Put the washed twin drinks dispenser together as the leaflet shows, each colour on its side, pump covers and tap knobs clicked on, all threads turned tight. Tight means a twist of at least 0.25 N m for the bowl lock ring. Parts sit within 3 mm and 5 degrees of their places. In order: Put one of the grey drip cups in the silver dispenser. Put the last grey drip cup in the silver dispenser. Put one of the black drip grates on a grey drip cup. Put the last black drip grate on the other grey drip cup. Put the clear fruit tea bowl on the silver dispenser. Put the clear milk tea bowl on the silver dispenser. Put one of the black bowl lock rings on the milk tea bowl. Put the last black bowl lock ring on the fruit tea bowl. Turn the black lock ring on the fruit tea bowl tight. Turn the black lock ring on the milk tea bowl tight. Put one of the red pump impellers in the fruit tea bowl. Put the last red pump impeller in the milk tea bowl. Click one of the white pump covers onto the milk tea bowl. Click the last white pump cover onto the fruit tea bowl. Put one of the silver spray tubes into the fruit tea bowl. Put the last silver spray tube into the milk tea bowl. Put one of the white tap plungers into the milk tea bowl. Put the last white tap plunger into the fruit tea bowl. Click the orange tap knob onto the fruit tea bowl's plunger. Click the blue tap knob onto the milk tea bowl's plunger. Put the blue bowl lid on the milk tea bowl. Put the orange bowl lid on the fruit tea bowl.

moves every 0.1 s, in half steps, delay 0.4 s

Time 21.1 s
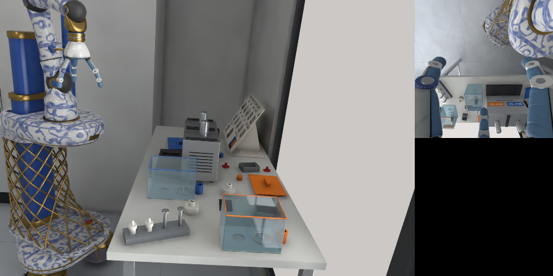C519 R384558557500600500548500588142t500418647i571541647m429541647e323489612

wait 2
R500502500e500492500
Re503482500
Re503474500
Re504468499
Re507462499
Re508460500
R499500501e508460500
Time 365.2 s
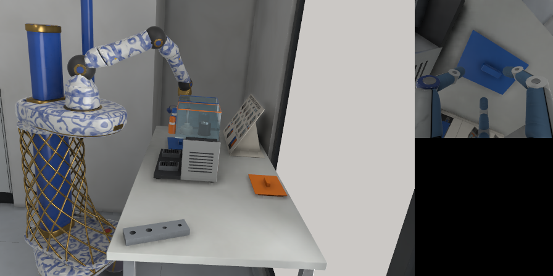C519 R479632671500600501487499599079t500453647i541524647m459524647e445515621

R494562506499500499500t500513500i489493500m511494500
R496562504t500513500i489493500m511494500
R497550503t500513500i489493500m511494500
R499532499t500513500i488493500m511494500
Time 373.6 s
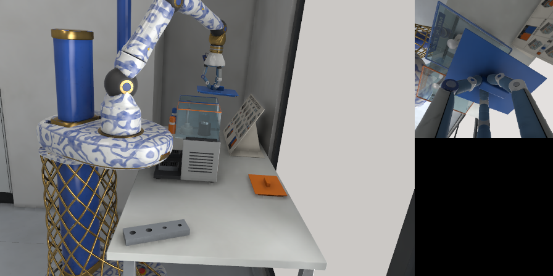C519 R511560618499600501600501503014t500487645i513508646m485509646e465479554

hold
R487502501499500499500
R470508504497500497500
R445514509496500496500
R428520511496500493500
R426524510496500493500
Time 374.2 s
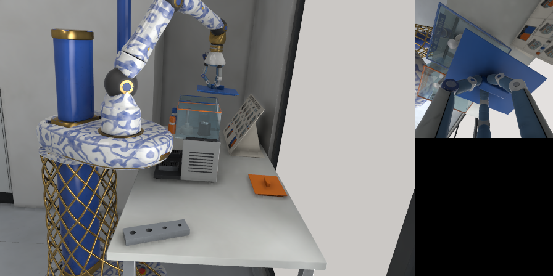C519 R511560619499600500600501503014t500487646i513508646m485509646e465479554

R439524509496500496500
R463522505497500497500
R487516501
R496512501499500499500
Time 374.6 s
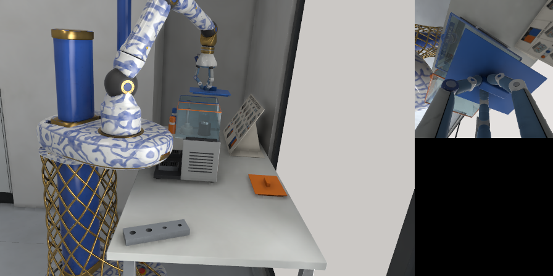C519 R499564621504600497600496503014t500487646i513508646m485509646e458476555

R499510501496500499500
R499508501
R500506500499500499500
R497504503
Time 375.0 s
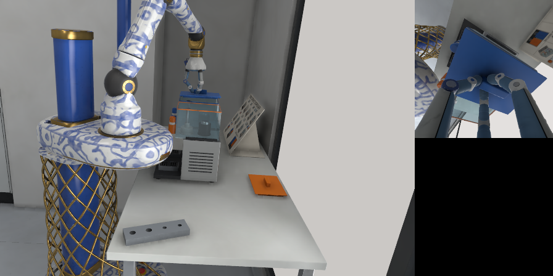C519 R492568621506600496600494503014t500487646i513508646m485509646e457476556

R494502506
R494502506
R494502503501500501500
R497502500504500504500t500508496i478493487m522492487
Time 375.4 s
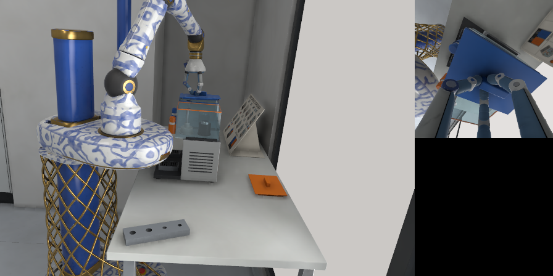C519 R492570622507600494600493503014t500487646i513508646m485509646e457477557

R501504499506500506500
R501506499506500506500
R501506499507500504500i479494488
R503506497506500503500
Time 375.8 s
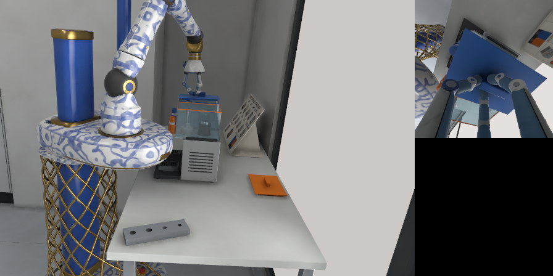C519 R491571623506600494600494503014t500488645i513508646m485509646e457477557

R503504497504500501500
R501502499503500500500
R501500499
R501500499
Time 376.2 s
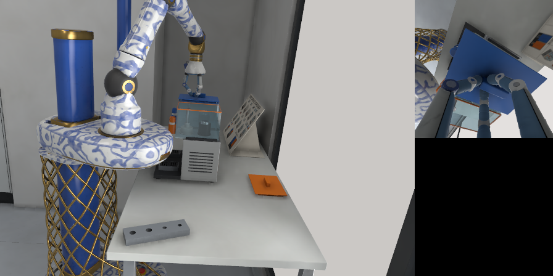C519 R491572622502600499600498503014t500488645i513508646m485509646e458477556

hold
hold
Rt500505498i484494492m517493491
Rt500502499i494498497m506498497
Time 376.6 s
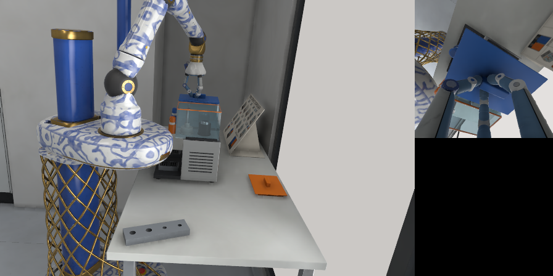C519 R492573622502600500600498503015t500487646i514508646m485509646e458477555

Rt500499500i500501500m499500500
Rt500499500i501501500m499501500
Rt500498500i501501500m499501500
Rt500498500i501501500m499501500
Rt500493500i504503500m496503500
Rt500492500i506504500m495503500
Ri504502500m496502500
Rt500497501m499500500
hold
R500490500
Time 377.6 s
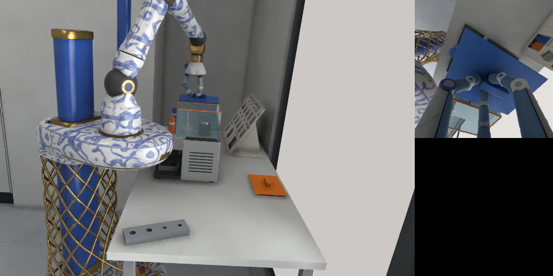C519 R492573622502600500600498503025t500481646i517511647m481511646e458477555

R500478500t500499500
R500458500
R499444499
R500450500
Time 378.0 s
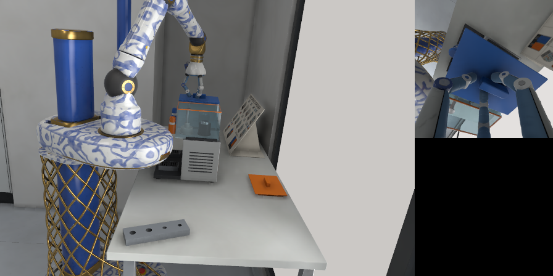C519 R492573622502600500600498503032t500477647i520512647m479512646e458476555

R500468500
R500486500
hold
hold
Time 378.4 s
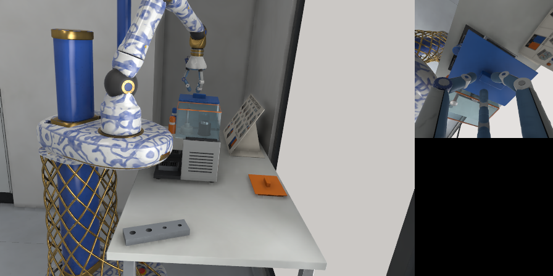C519 R492563622502600501600498503032t500476647i520512647m479512646e455475553

hold
R507500496501496501500t500494500i505503500m495503500
R519502490501492501500t500489500i510506500m490506500
R544504480500482500500t500485500i514508500m486508500
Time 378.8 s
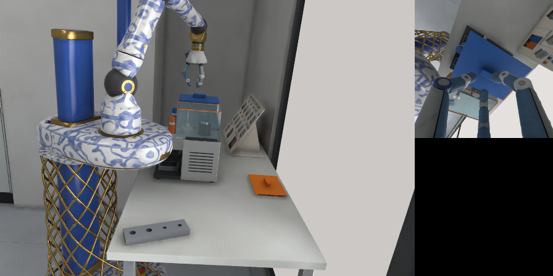C519 R491560622502600500600498503032t500476647i520512647m479512646e455475552

R567506469500472500500t500483500i516509500m485509500
R588510456500462500500m489506500
R603514448500454500500
R611518445500450500500m497502500
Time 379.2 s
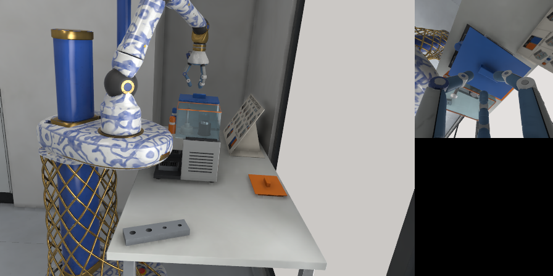C519 R496561620502600501599498510052t500465647i529517647m471517646e457475552

R608522445500450500500
R606532442500452500500
R599544441499454499500
R587560444499456499500
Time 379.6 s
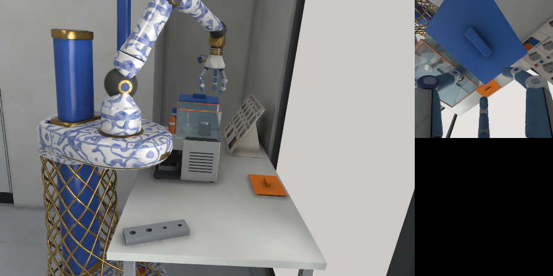C519 R518564610501600501591499541076t500454647i540523647m460523646e467478549

R577574445500458500500
R569586445500460500500
R565592446500462497500
R562594446500462497500
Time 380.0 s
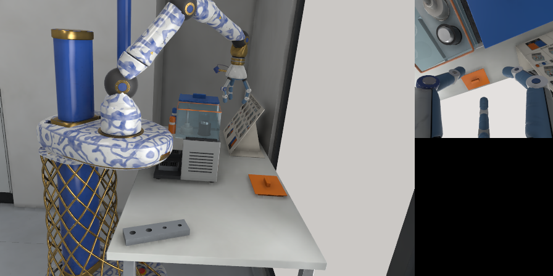C519 R539573597500600501571500570077t500453647i540523647m460524646e481486546

R560594447499464499500
R560596447499464499500
R560596447501464499500
R560594447501464499500
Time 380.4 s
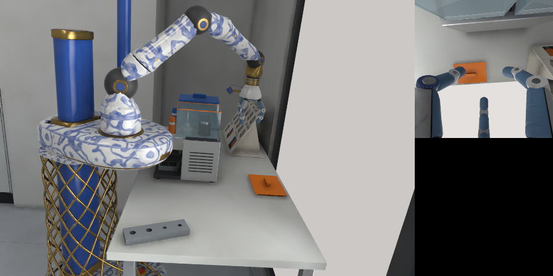C519 R554593585499600500548500588077t500453647i540523647m460524646e494498542

R559592449500464497500
R553584454500468497500
R546572458499472499500
R534554469499478499500
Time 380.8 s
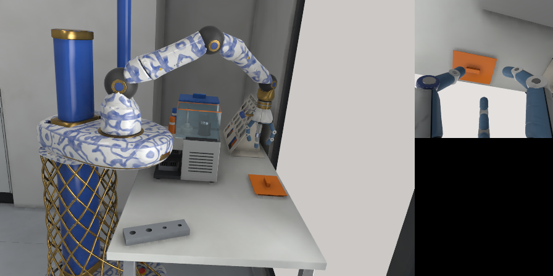C519 R568613573499600500523500597077t500453647i540523647m460524646e506514537

R526538481500486497500
R513520490500492497500
R504508496
R503502500
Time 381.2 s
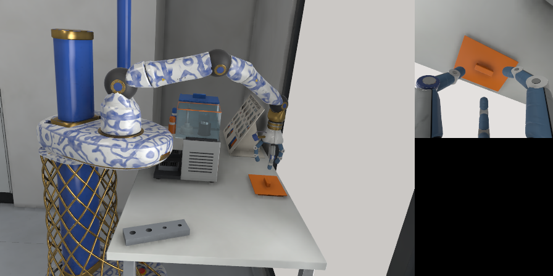C519 R578629564499600500502501600077t500453647i540523647m460524646e512531534

hold
hold
hold
hold
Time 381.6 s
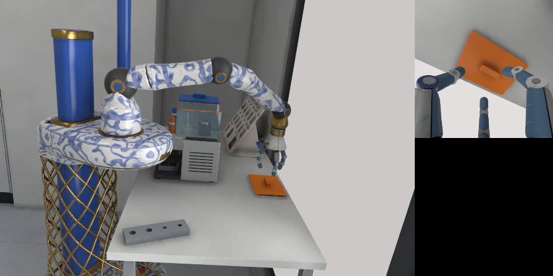C519 R580632563500600500498500600077t500453647i540523647m460524646e513534534

R497510500t500506500i495497500m505497500
R497524500t500511500i490494500m510494500
R496544501t500512500i490494500m510494500
R494560503501498499500t500512500i490494500m510494500
R496560501t500512500i489494500m510494500
R497548500t500512500i489494500m510494500
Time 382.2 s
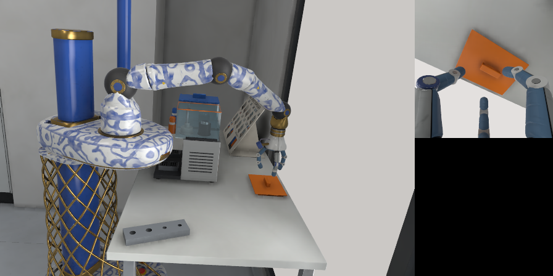C519 R580634563500600500498500600072t500457647i538522647m462522647e513536534

R499534499t500513500i489494500m510494500
R500518500t500512500i489494500m511494500
Rt500506500i495497500m510494500
Rt500500499i495497500m505497500
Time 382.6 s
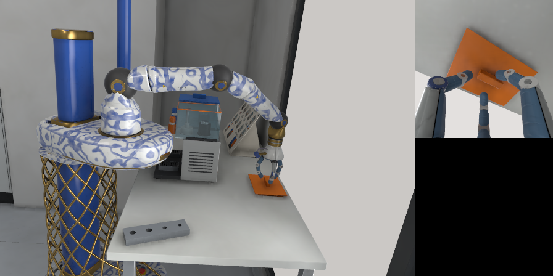C519 R579646563500600500497500600042t500472647i525515647m474515647e514543535

Rt500504498i495497498m504498498
Rt500510496i488493494m509495494
Rt500515494i483491490m515492491
R500500500i482490489m517491490
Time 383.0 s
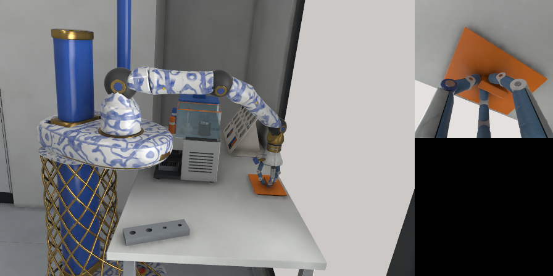C519 R579649563500600500497500600019t500484647i516509647m484509648e514545536

Rt500512494
Ri482490489m517491490
Rt500512494
Rm518491490
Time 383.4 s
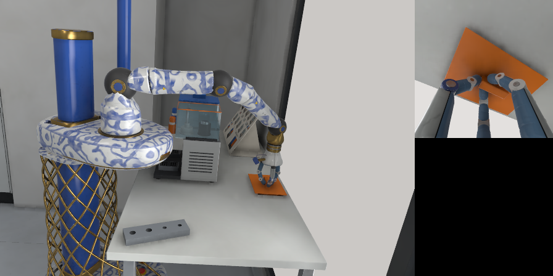C519 R579649563500600500497500600015t500487646i514508646m485508646e514545536

Ri481490488m518491489
R500496500t500513493
R500490500m519491489
R497478500500502500500
R496464501500506500500
R491436503500512500500
R484414504501520501500
R477394508501532501500
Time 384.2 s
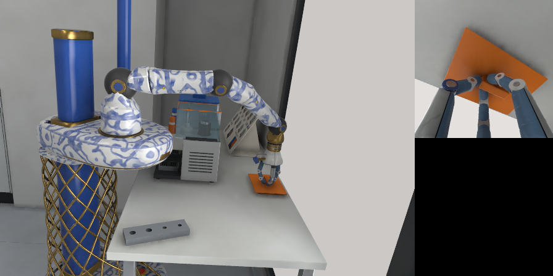C519 R579647563500600500498500600014t500487646i514508646m486508646e514543535

R469382511499542501500
R462378515499550501500t500512494i480491488
R460376516500554503500
R459374518500558503500
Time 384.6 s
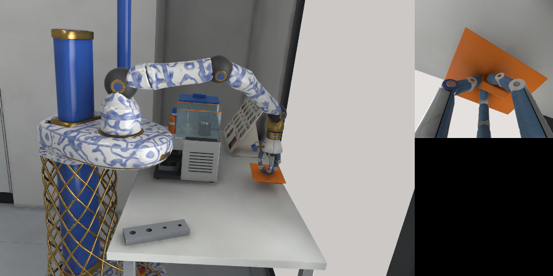C519 R576630565501600501513499599014t500487646i514508646m486508646e511528534

R459378518500560503500
R456380518501560501500
R453378518501558501500
R449380519500558503500
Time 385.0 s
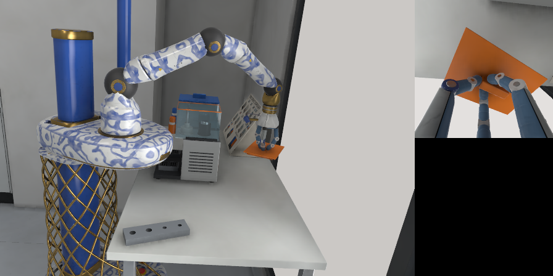C519 R567604568500600500550500586014t500487646i514508646m486508646e501506536

R442388520500558503500
R425404520501554501500
R408422520501548501500
R392446518501540504500
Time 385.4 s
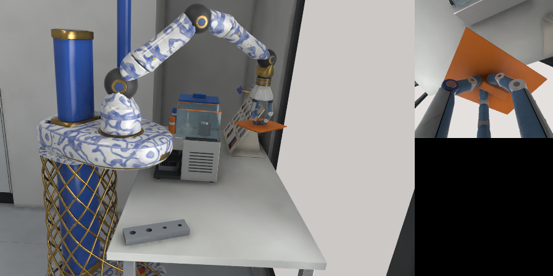C519 R557578572500600501582499557014t500487646i514508646m486508646e487490538

R385468516501534504500
R388484514501528501500
R395492512499524501500
R421496510500516503500i479492488m520492489
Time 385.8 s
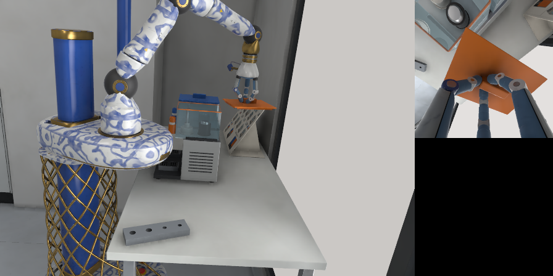C519 R537562576500600502597500525014t500487646i514508646m486508646e469477538

R448500506500510503500
R469500502500506503500
R483500503
R494500503500502500500
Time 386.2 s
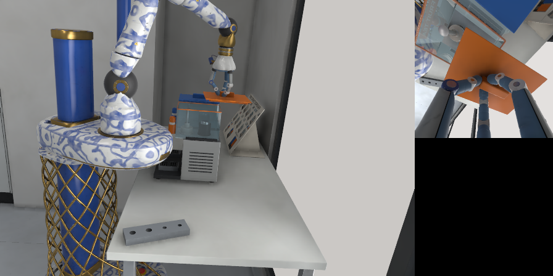C519 R516560579500600502600500507014t500487646i514508646m486508646e451470536

hold
hold
hold
hold
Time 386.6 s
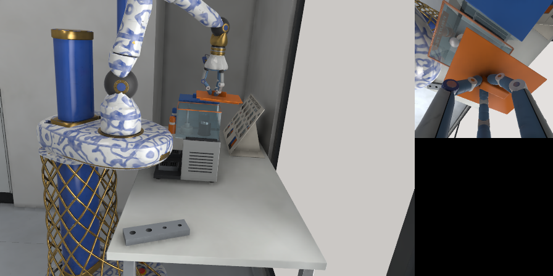C519 R512560579500600502600500504014t500488645i514508646m486508646e448470536

R487502501499500499500
R472508505497498497500
R447514512494498494500t500510495m521492488
R430520517492500494500
R430524517492500494500
R440526513494500494500
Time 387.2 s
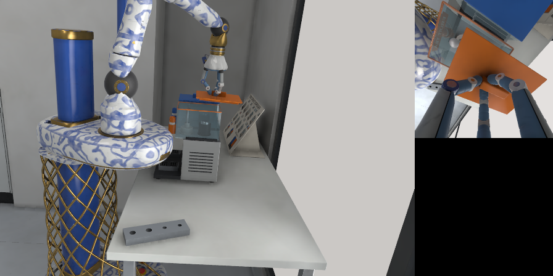C519 R510561579500600501600500504014t500488645i514508646m486508646e446469536

R466522508
R489516503499500499500
R497512500497500500500
R499508501496498499500
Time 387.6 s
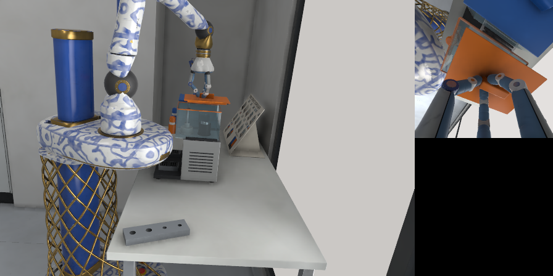C519 R496566583505600496600495505014t500488645i514508646m486509646e439468535

R499508501
R499508501499500499500
R497504503
R494502506
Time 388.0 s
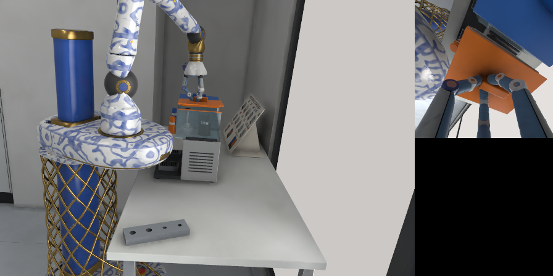C519 R493569583506600494600494505014t500488645i514508646m486509646e440468536

R494502506
R497502503501500501500
R500502500504500504500i478492487
R501504499506500506500
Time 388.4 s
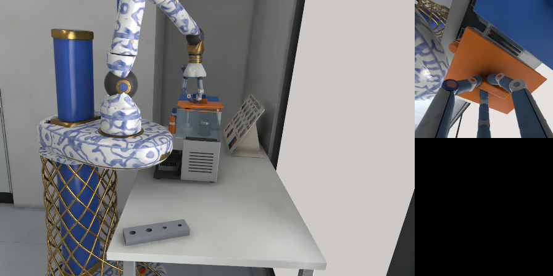C519 R493571584507599493600493505014t500488645i514508646m486509646e441468536

R501506499506500506500
R501508499507500504500
R501506499507500504500
R501502496504500501500
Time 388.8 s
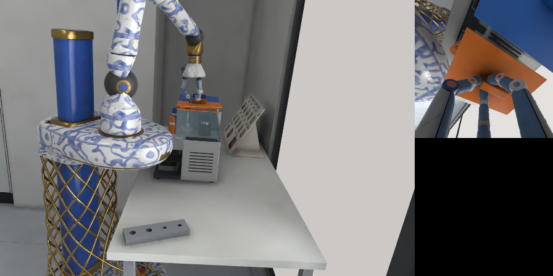C519 R492572584505600494600495505014t500488645i514509646m486509646e441468536

R501500499503500500500
R501500499
hold
Rt500509496m522493488
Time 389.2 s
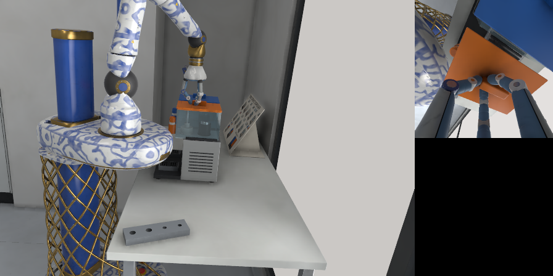C519 R492573584502600499600498505014t500488645i513509646m485509646e441468536

hold
hold
R500502500t500505498i489496495m511496495
Rt500500499i499500500m500499500
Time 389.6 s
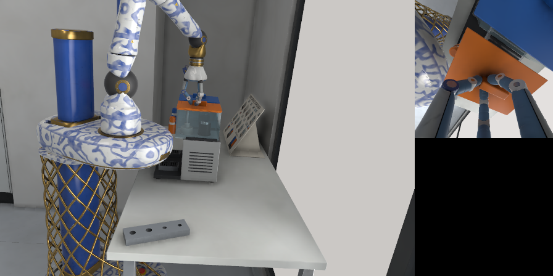C519 R493573584502600500600498505016t500487646i514509647m485509646e441468536

Rt500499500i501500500m499500500
Rt500498500i501501500m499501500
Rt500498500i501501500m499501500
Rt500497500i502502500m498502500
Rt500492501i506504500m494504500
Ri507504500m494504500
Rt500494500i507503500m494504500
Rt500495500i503501500m499501500
R500494500i500499500m501499500
